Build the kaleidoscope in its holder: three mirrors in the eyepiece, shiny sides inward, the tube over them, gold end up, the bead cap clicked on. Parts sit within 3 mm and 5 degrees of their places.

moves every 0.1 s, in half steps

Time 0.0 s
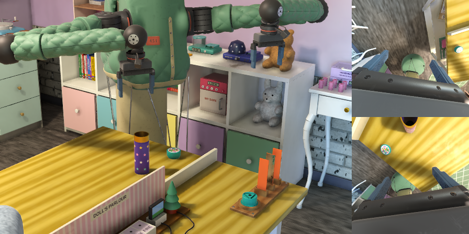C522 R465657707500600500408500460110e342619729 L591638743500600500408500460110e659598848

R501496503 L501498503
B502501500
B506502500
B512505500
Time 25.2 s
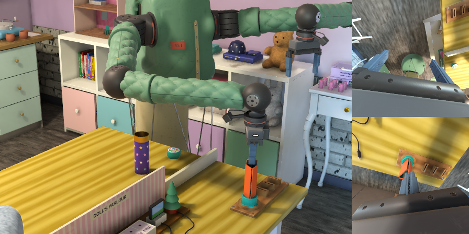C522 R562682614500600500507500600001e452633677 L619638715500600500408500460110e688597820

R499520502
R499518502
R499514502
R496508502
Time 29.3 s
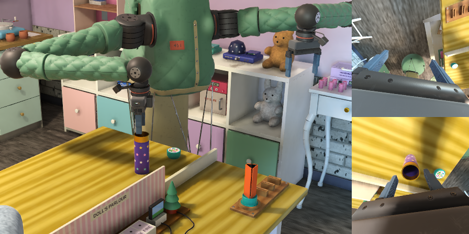C522 R471678672501600500507500600068e353629717 L619638714500600500408500460110e687598819

R504496505
hold
hold
hold
R502516501500500500497e511516490
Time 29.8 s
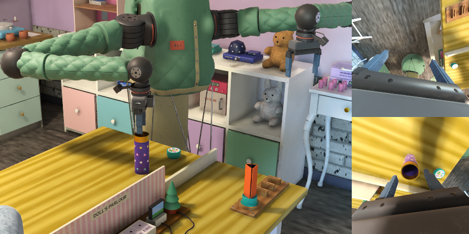C522 R472678673501600500507500600068e353629716 L619638714500600500408500460110e687598820

R502536501499500502496e511522490
R502552501e510526492
R502552501500500500497
R501548503
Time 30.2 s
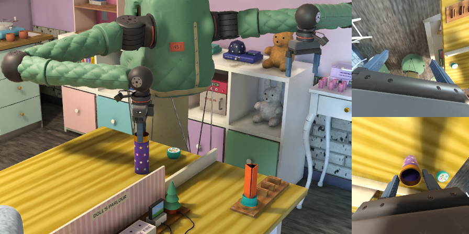C522 R472687672500600500507500600061e353633716 L619638714500600500408500460110e687598819

R501538503
R502522504
hold
hold
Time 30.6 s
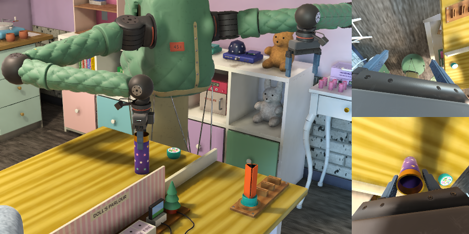C522 R472693672500600501507499600061e354634716 L619638714500600500408500460110e687599820

R499494502498500499497
hold
R501496503
R503498502500500500497
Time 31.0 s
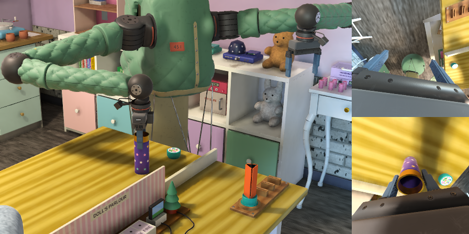C522 R472693672501600500507500600058e353634717 L619638714500600500408500460110e687599820

hold
R501496503500500500497
R499496502
hold
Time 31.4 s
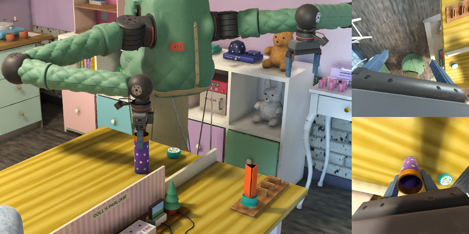C522 R472693672501600500507500600053e353634717 L619638714500600500408500460110e687599819

hold
hold
R503474502
R508450498
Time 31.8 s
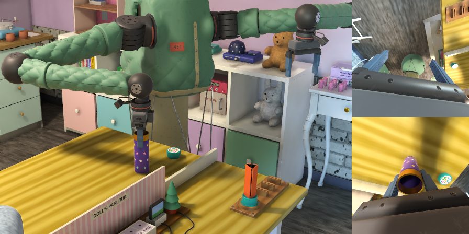C522 R472690672501600500507500600053e353634717 L619638714500600500408500460110e687599819

R529432485
R551430469
R571438455
R582450446e591502428
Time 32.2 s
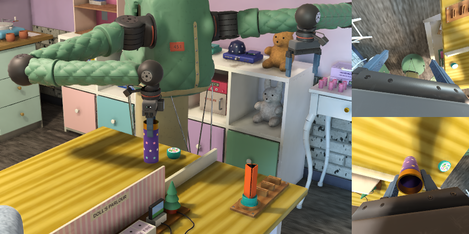C522 R483678665501600500507500600053e362633708 L619638714500600500408500460110e687599820

R588456445e601500427
R589454443e604500431
R589456446e602500437
R587456446e601494443
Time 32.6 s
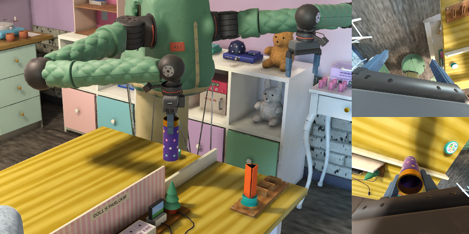C522 R501670652501600501507499600053e380632696 L619638714500600500408500460110e687598819

R589454443
R586456444
R588456445
R588456445
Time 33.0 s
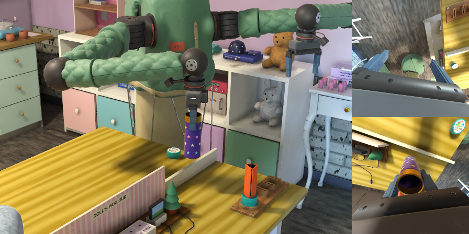C522 R519661640500600501507499600053e400630686 L619638714500600500408500460110e687598820

R588456445
R589456443
R586456444
R586460444
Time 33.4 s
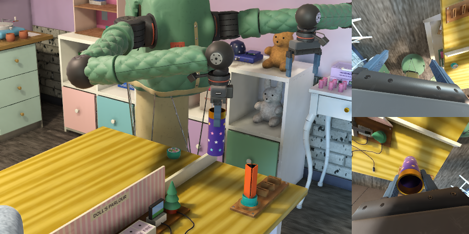C522 R537653628500600501507499600053e421625679 L619638714500600500408500460110e687598820

R587468442
R590476441
R584490442
R579500446
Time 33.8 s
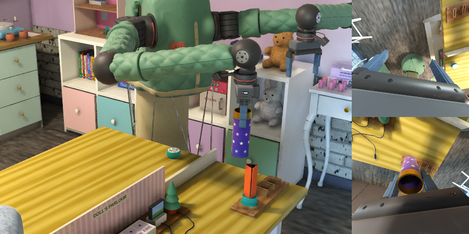C522 R555649616500600501507499600053e444620676 L620638714500600500408500460110e687598820

R558514461
R534520477
R509516489
hold
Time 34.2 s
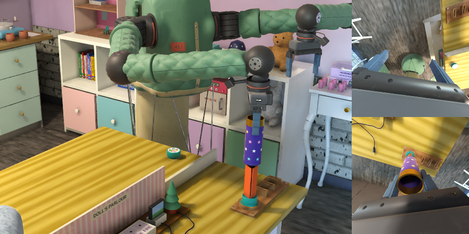C522 R562653611500600500507500600053e455620676 L620638714500600500408500460110e687598820

hold
hold
hold
hold
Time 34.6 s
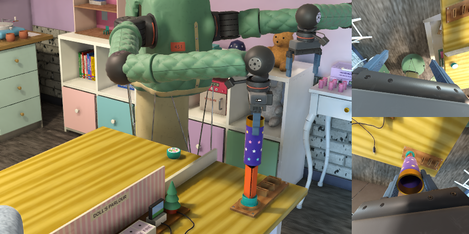C522 R562653611500600500507500600053e455620676 L620638715500600500408500460110e687598820

R496498500
hold
hold
hold
R497510501
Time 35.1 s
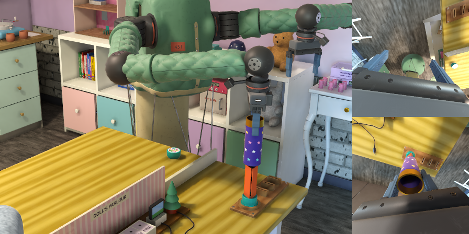C522 R562653611500600500507500600053e455620676 L620638714500600500408500460110e687598820

R499526502
R499540502
R499546502
R497560501
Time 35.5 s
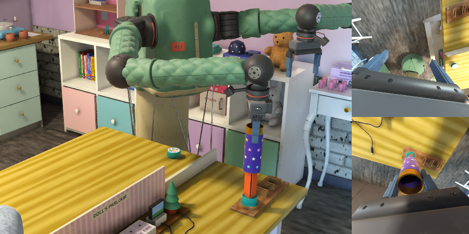C522 R562660611500600500507500600053e454624676 L620638714500600500408500460110e687598820

R497572501
R496574502
R498568503
R498554503
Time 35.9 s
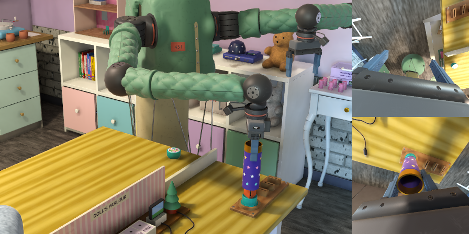C522 R562676611500600500507500600053e453631677 L620638714500600500408500460110e687598820

R499534502
R497522501
R496520502
R497518501
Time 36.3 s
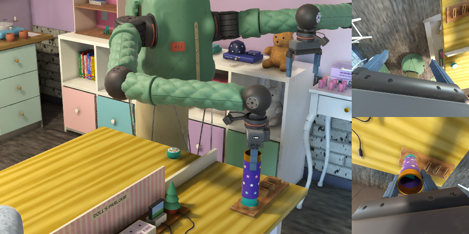C522 R562682611500600500507500600053e453634677 L620638715500600500408500460110e687598820

R497516501
R497514501
hold
hold
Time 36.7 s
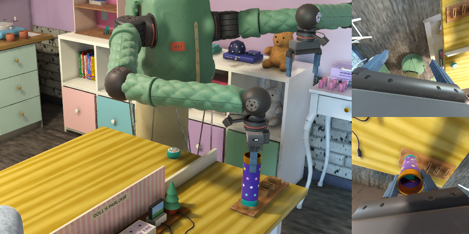C522 R562684611501600500507500600053e454635677 L620638715500600500408500460110e687598820

R497518501
R497526501
R497532501
R497534501
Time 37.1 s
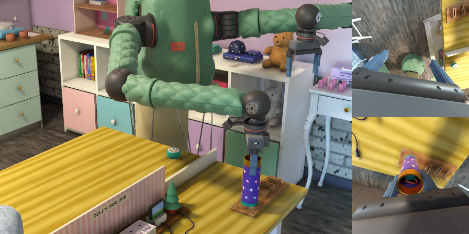C522 R562687611501600500507500600053e454636677 L620638715500600500408500460110e687598820

R496528502
hold
hold
hold
R496506502
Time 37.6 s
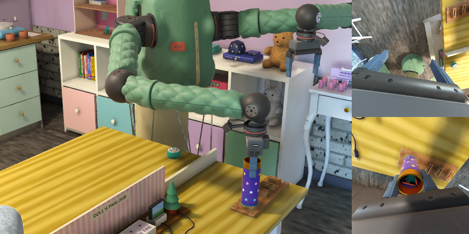C522 R562688611501600500507500600053e454637678 L620638715500600500408500460110e687598820

R496500502500500500521
hold
hold
R496498502
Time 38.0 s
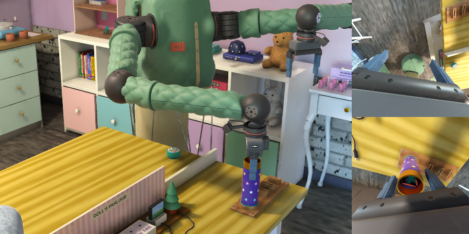C522 R562689611501600500507500600074e453637677 L620638714500600500408500460110e687598820

R499490502
R499470502
R498448503
R493422507
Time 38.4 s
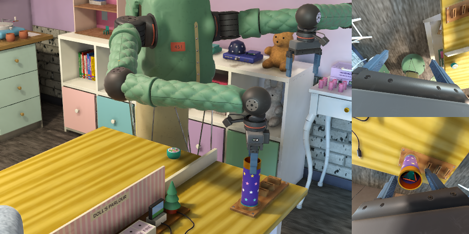C522 R562682611501600500507500600074e453635677 L620638714500600500408500460110e687598820

R486412517
R466438545
R445476574
R434502591
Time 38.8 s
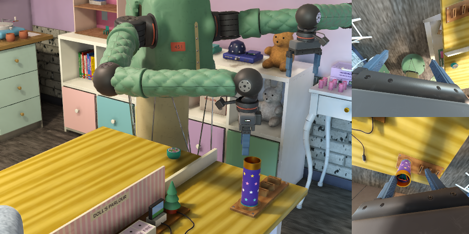C522 R555672622501600499507501600074e443631677 L620638715500600500408500460110e687598820

R432510594
R435520594
R439528592
R439532592
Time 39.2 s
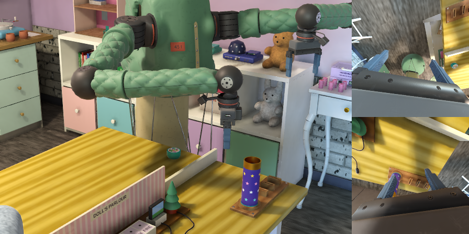C522 R543676640501600499507501600074e424635679 L620638715500600500408500460110e687598820

R437536590
R438536589
R437538590
R439538592
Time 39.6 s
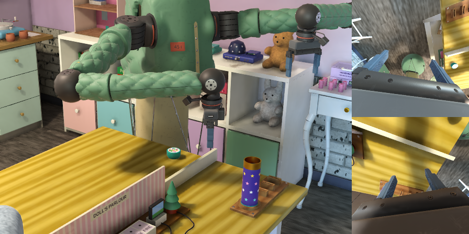C522 R531684658501600499507501600074e409640684 L619638714500600500408500460110e687598820

R439536592
R439536592
R439536592
R440536590e445512527
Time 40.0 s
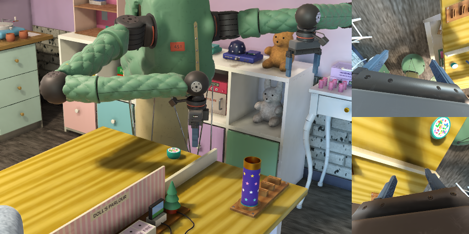C522 R518691677501600499507501600074e395643690 L619638714500600500408500460110e687598820

R437536590502500501500
R439534587
R441534588
R444536588
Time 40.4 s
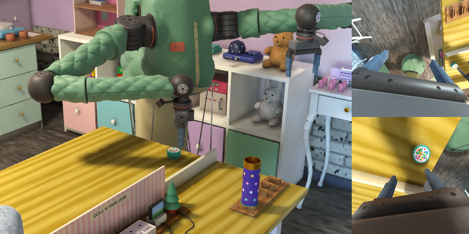C522 R506699695501600499507500600074e381645697 L619638714500600500408500460110e687599820

R449532576
R463536554
R483534527
R496522509
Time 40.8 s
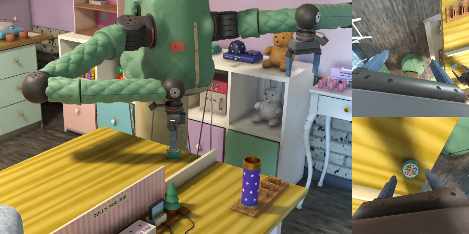C522 R500706704501600500507500600074e374648702 L619638714500600500408500460110e687599820

hold
hold
hold
hold
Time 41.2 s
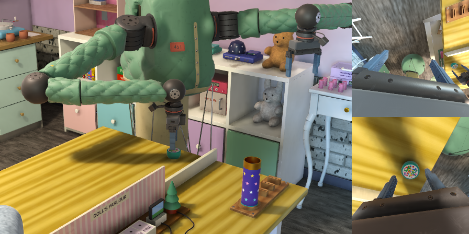C522 R500707704500600500507500600074e374649702 L619638714500600500408500460110e687599819

hold
hold
R502496501
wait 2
R501498503
hold
R501508503
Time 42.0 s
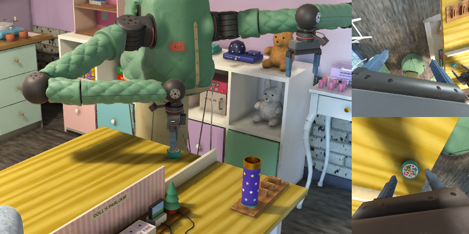C522 R501706704500600500507500600074e375649702 L619638714500600500408500460110e687599819

R499528502e508508498
R499540502
R500540500
R501528503
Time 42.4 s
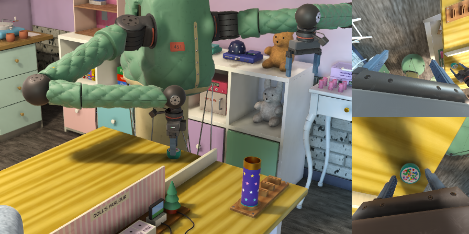C522 R501714704500600500507500600074e375651702 L619638714500600500408500460110e687599820

R501512503
hold
R499498502
R499498502500500500476
hold
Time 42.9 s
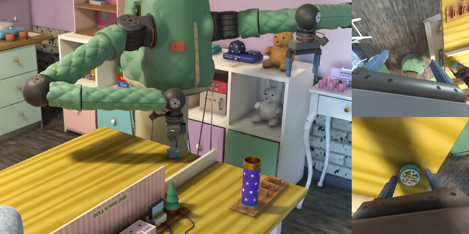C522 R501716704500600500507500600074e375652703 L619638714500600500408500460110e687599820

hold
hold
hold
hold
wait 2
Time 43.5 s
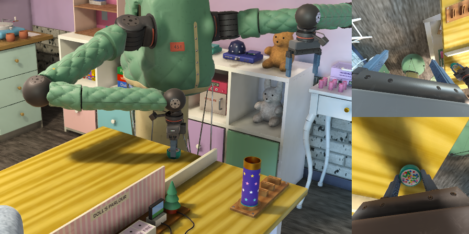C522 R501716704500600500507500600052e375652703 L619638714500600500408500460110e687599820

R500472500
R505448496
R520430472
R538428448
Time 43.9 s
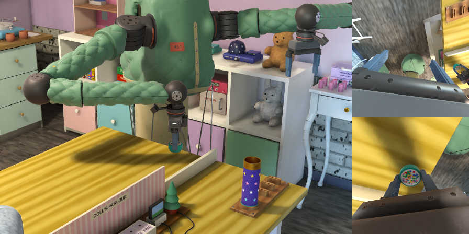C522 R503706701501600500507500600052e376649701 L619638714500600500408500460110e687599820

R550434425
R557444415e566482459
R558452414e568484461
R560452415e571488463
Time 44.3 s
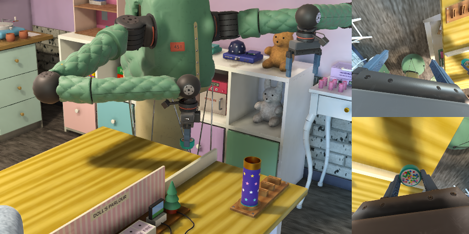C522 R515695683500600501507499600052e387645694 L619638714500600500408500460110e687599819

R561450413e573488464
R559450412
R559452412
R559452412
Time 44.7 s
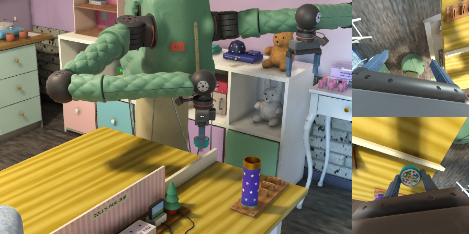C522 R527686665500600501507499600052e401641687 L619638714500600500408500460110e687598820

R559452412
R559450412
R559450412
R558452414
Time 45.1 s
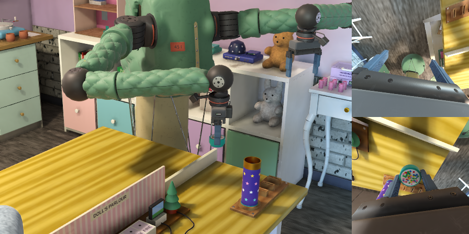C522 R539676646500600501507499600052e416637681 L619638714500600500408500460110e687598820

R559452412
R559454412
R560462410
R560474410
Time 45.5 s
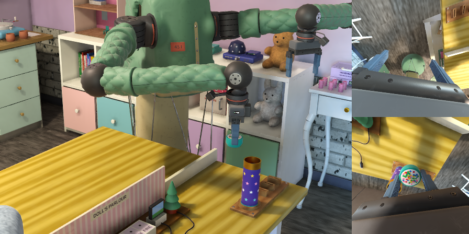C522 R551669628500600501507499600052e433632678 L620638714500600500408500460110e687598820

R561486408
R557498415
R540512438
R522520462
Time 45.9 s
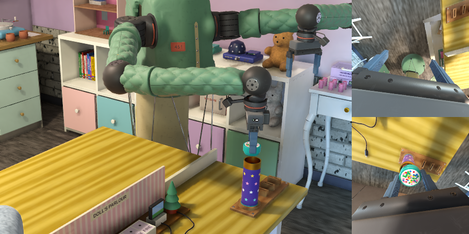C522 R562669612500600501507499600052e452628677 L620638714500600500408500460110e687598820

R505518484
hold
hold
hold
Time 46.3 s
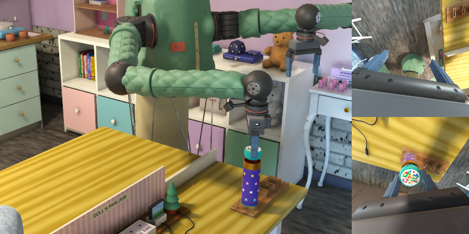C522 R562671611500600500507500600052e454629677 L619638715500600500408500460110e687598820

R499504502
R497510501
R497514501
R497512501
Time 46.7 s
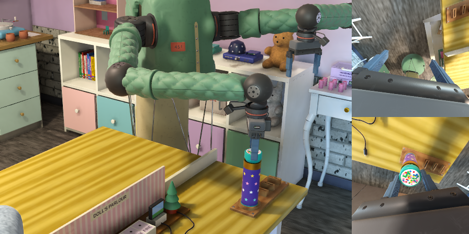C522 R563674611500600500507500600052e454630677 L620638714500600500408500460110e687598820

R497510501
R497508501
R497504501
hold
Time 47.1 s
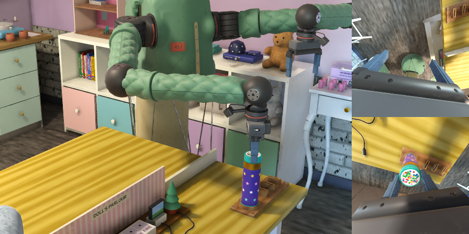C522 R563676611500600500507500600052e454631677 L620638715500600500408500460110e687598820

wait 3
R498498503500500500511
hold
hold
R497498501
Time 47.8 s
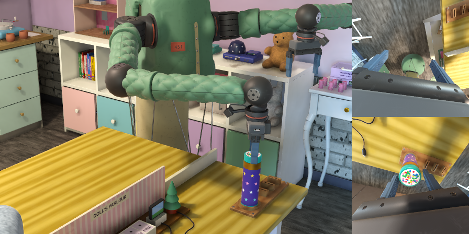C522 R563676611500600500507500600063e454631677 L620638714500600500408500460110e687598820

R497490501
R497478501
R499470502
R499468502
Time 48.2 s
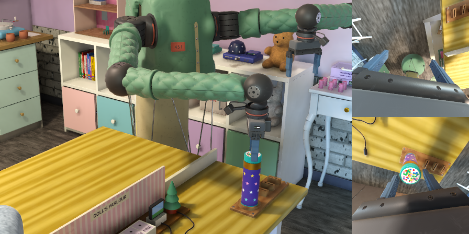C522 R563673611500600500507500600063e454630677 L620638714500600500408500460110e687598820

R497478501
R497488501
hold
R498496503501500498462
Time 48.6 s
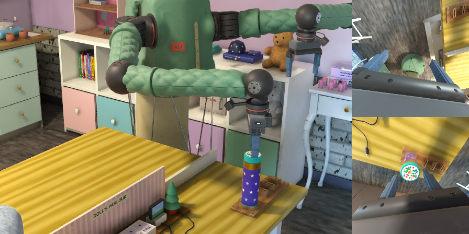C522 R563670611500600500507500600063e455629677 L620638714500600500408500460110e687598820

R496498502
hold
hold
hold
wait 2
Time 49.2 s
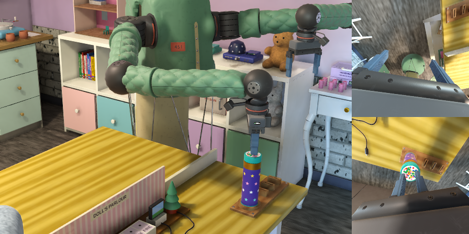C522 R563670611501600501507499600025e454629677 L620638714500600500408500460110e687598820

R499506502
R499514502
R497520501
R497520501
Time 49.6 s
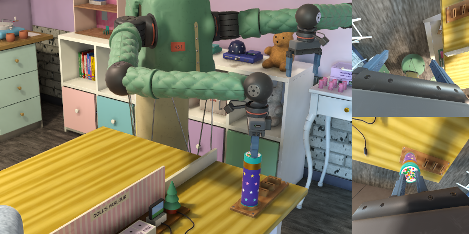C522 R563672611501600500507499600025e454630677 L620638715500600500408500460110e687598820

R496526502
R497536501500500500500
R497544501
R498552499
